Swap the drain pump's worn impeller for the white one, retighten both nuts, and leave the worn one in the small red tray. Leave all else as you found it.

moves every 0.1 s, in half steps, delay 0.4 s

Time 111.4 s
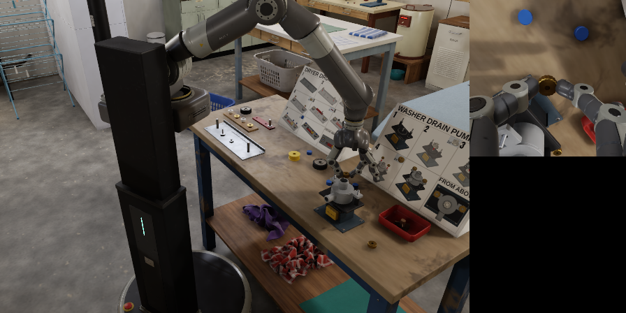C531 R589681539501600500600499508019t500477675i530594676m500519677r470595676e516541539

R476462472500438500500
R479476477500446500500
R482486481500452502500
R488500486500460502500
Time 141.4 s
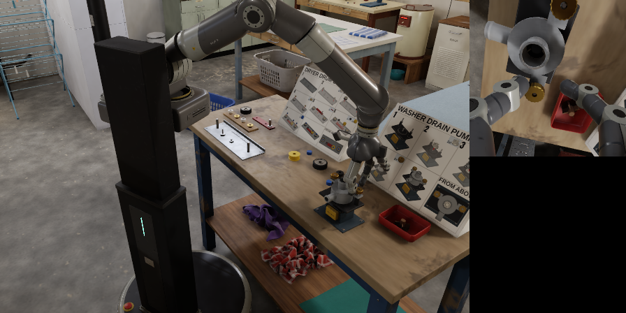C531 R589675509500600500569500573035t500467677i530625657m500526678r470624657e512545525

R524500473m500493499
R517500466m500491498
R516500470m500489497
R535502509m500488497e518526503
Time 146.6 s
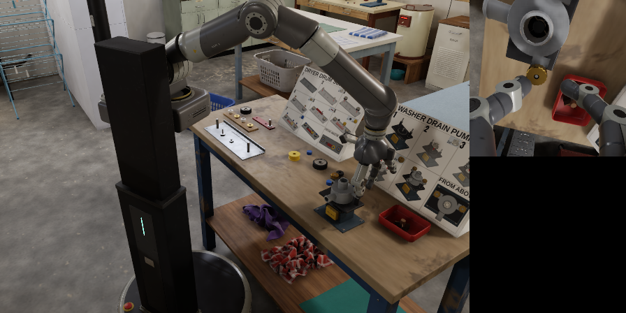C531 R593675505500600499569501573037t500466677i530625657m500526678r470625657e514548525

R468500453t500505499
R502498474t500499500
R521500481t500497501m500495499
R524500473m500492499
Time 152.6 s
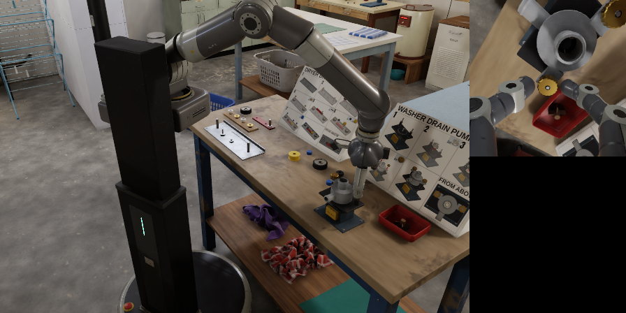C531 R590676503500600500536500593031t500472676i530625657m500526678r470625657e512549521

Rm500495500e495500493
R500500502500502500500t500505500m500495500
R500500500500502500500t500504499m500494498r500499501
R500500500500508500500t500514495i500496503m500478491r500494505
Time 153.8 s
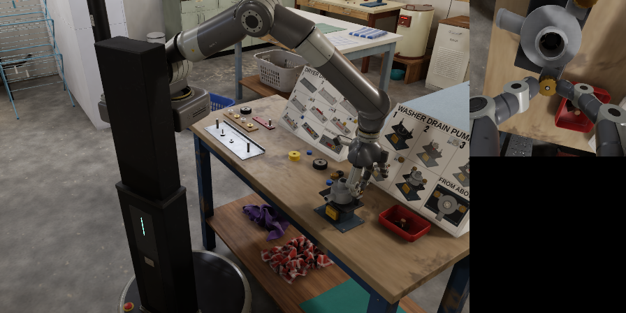C531 R590676503500600500575500566018t500478675i530614666m500519677r470613666e513548523

R500498500500536500500i500493504m500462480r500492505
R500498500500512500500i500495503r500493504
Ri500498501
Ri500498501r500498501
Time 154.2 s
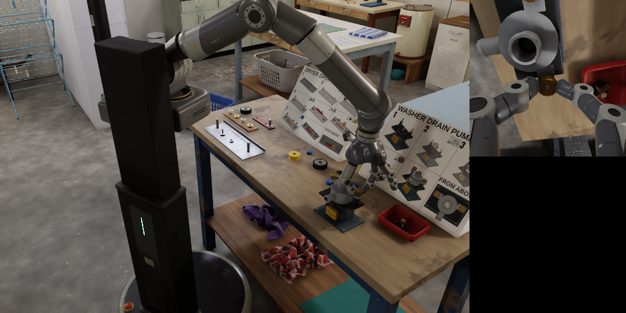C531 R590676503500600500597500524018t500478675i530605672m500519677r470604672e515547528

Rt500520492i500499500m500470486
Rt500507498m500489497
R500498502500498500500t500499500i500501500m500501500r500501500
Rt500498500m500502500
R500496500500498500500t500497499m500503499
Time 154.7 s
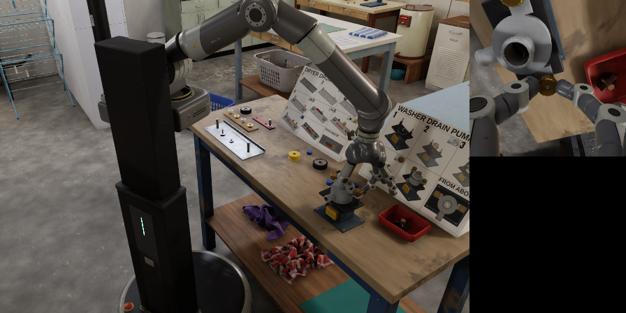C531 R590676503500600500598500519018t500478675i530599675m500519677r470597676e515547528

R500482500t500497499m500503499
R497466504500496500500t500497500
R490452517500482500500i500507496m500503500r500507496
R479444531500464500500i500515490m500502501r500516489e467454507
R464452558500448502500i500513491m500502501r500517489e460446511
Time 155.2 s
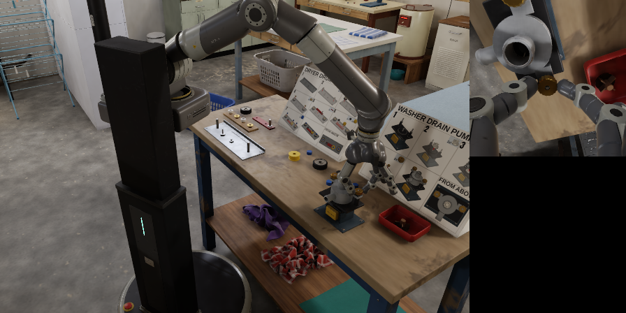C531 R590675503500600500598500520024t500475675i530601674m500522677r470599676e515546528

R453470576500440502500i500508494r500514490
R455490576500440500500t500499500i500514489r500512491
R461504563500448500500r500509493
R474516543502460502500
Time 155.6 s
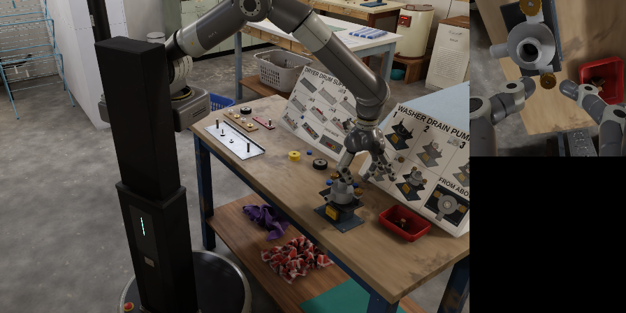C531 R587665508501600500592499539029t500473675i530610669m500525678r470608670e508536530

R486520524502472502500i500505496r500502498
R495514509500486502500i500504496
R497504504i500502498r500502498
Rr500503497
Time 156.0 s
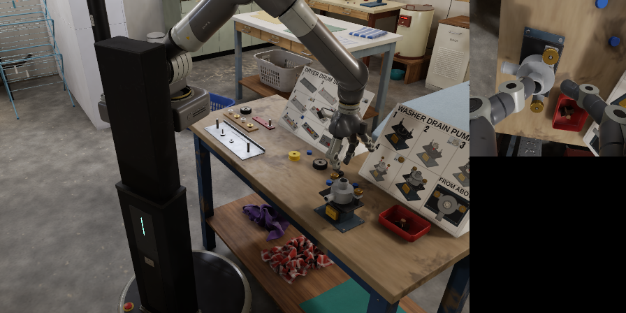C531 R577663523501600500568500574031t500472676i530621661m500526678r470623658e503530533

hold
R500502498
R500516498r500504496
R500532500
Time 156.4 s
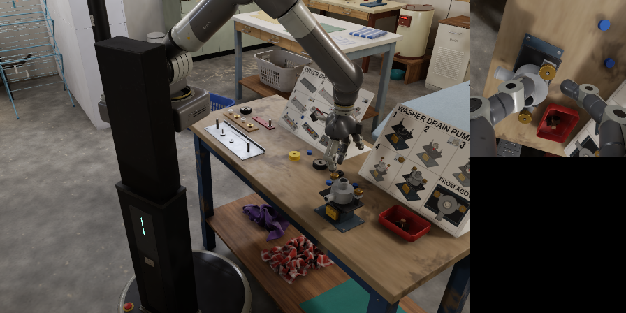C531 R576666526500600500560501580031t500472676i530624657m500526678r470622660e503530533

R502538500
R500538500
R500530500
R498520502
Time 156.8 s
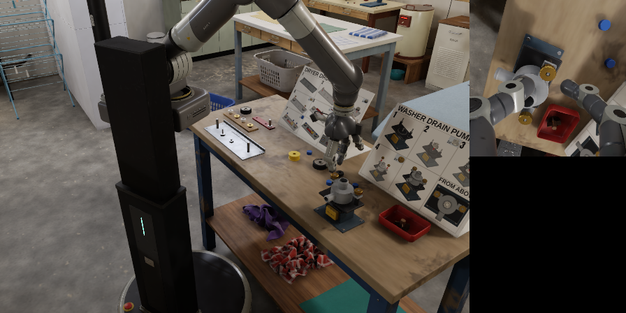C531 R576668525500600500561500579031t500472676i530625657m500526678r470622659e505532532

R500508500
hold
R500500500
hold
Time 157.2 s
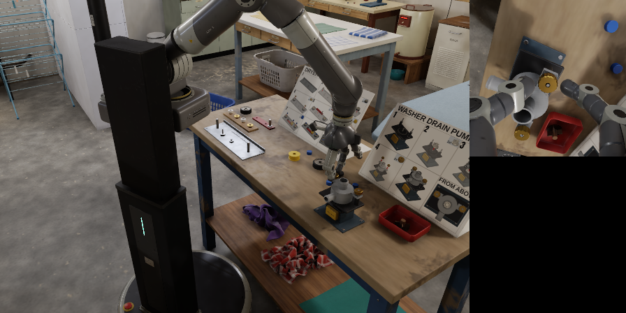C531 R576675525499600500561501579031t500472676i530625657m500526678r470622659e508536532

Rt500503500m500496500r500503497
R498500502t500504500m500495500
R497500504500502500500t500504500
Rt500504500m500495500r500503497
R500500500500502500500t500504500m500495500
Rt500508497i500497502m500487495r500502498
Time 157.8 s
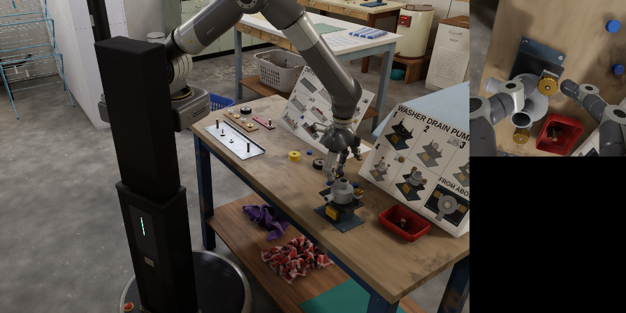C531 R576676525500600500561500579028t500473676i530625657m500524678r470622660e508536532

R500500500500506500500t500516494i500493506m500475489r500499501
R500500500500524500500t500523490i500493506m500465482r500495504
R500498500500544500500t500524489i500492506m500464481r500493506
R500498500500552500500t500525489i500492506m500463480r500492506
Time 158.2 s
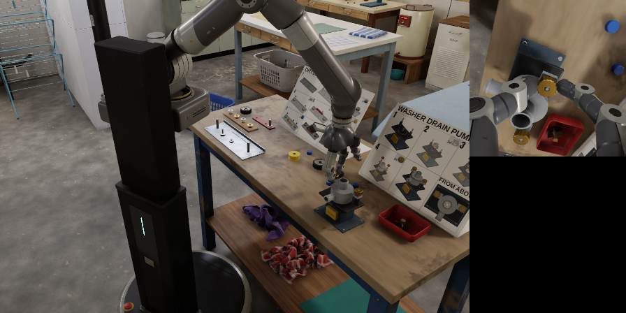C531 R576676526500600500562500579022t500476676i530624657m500521679r470621661e508536532

R500498500500552500500t500524489i500492506r500493505
R500498500500552500500i500492505
R500498500500548500500i500492505r500499501
R500498500500530500500i500492505
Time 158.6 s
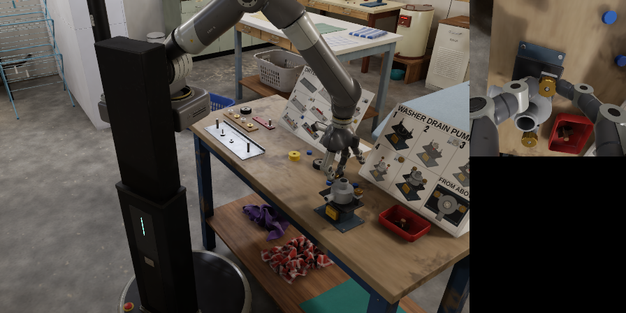C531 R576676526500600500578500562018t500478675i530615664m500519677r470615665e509535535

Rt500521490i500492505m500466482r500501499
Rt500517493i500492504m500472487
Rt500520492i500496502m500468484r500499500
Rt500516494m500474488r500498501
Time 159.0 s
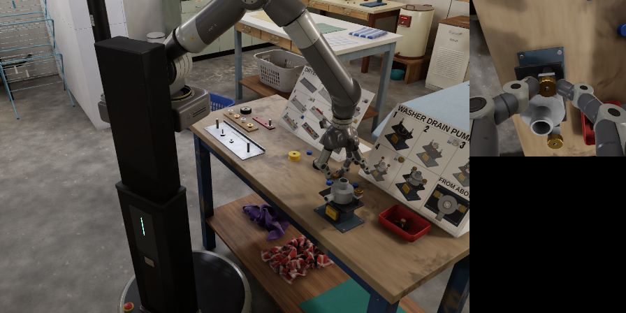C531 R576676526500600500595500530018t500478675i530606671m500519677r470607671e510535538

Rt500506498i500502499m500491497r500500501
R498498500500502500500t500499500i500503499m500501500r500501500
R498498500500504500500t500498500m500502500
R500496500t500497500m500503500
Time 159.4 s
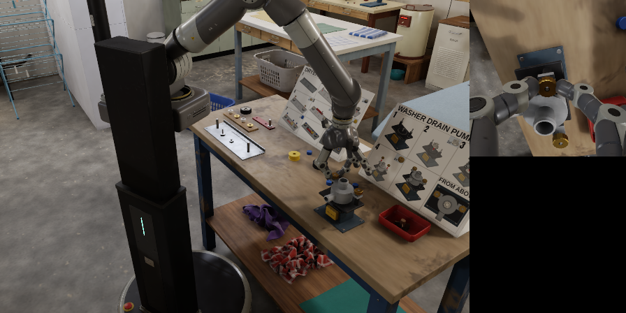C531 R576676526500600500596500529018t500477675i530599675m500519677r470606671e510535538

R500482500t500496500m500503500e490492499
R500462500t500487500i500511493m500513500r500506496e480480501
R498438500t500489500i500512492r500510492e471468508
R500420502500498500500i500513491r500508494e464460513
R500416502t500496500i500512491r500506495e464460513
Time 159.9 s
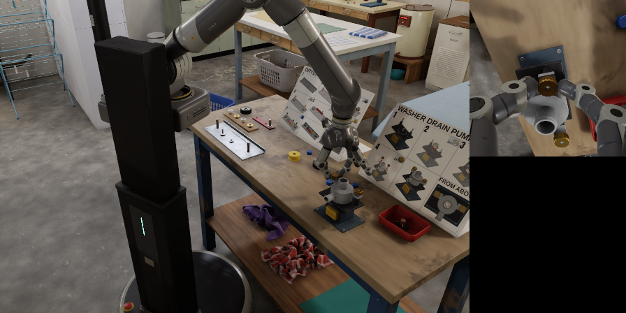C531 R576675526500600500596500527025t500475675i530601674m500522678r470608671e509534538

R500422500i500511491r500513489e468466514
R500440498500498502500i500508493e474476511
R500458500i500505496
R500478500
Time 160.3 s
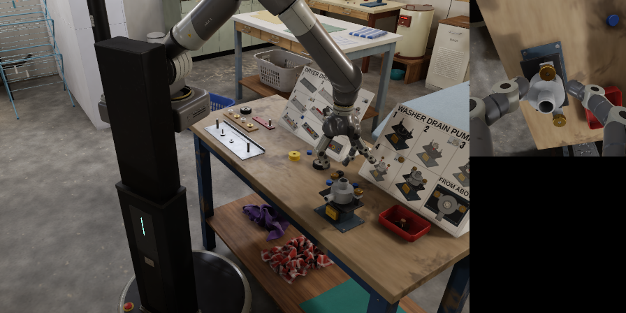C531 R576661526500600500596500528047t500464675i530614666m500534678r470612667e502526540

Ri500501499r500503497
Rr500503497
hold
Rr500503497
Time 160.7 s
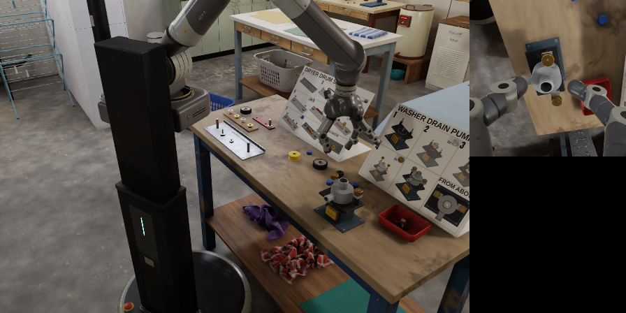C531 R576649525500600500596500529049t500463675i530624657m500535678r470620661e498522542

hold
Rr500503497
Rr500503497
Rr500503497
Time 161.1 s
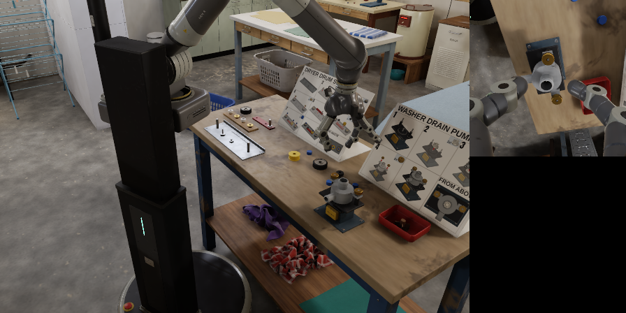C531 R576649525500600500596500529049t500463675i530624657m500535678r470618663e498522542

hold
Rr500505496
Rr500506495
Rr500505496
Rr500505496
Rr500505496
Rr500505496
hold
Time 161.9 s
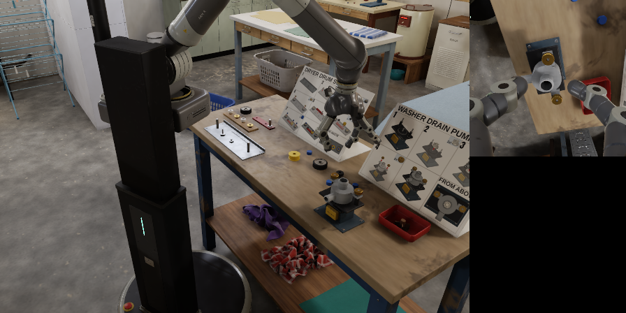C531 R576649525500600500596500529049t500463675i530624657m500535678r470619662e498522542

hold
Rr500502498
hold
hold
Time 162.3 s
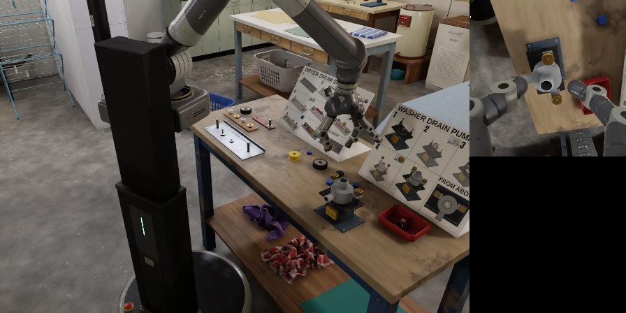C531 R576649525500600500596500529049t500463675i530624657m500535678r470622659e498522542

done
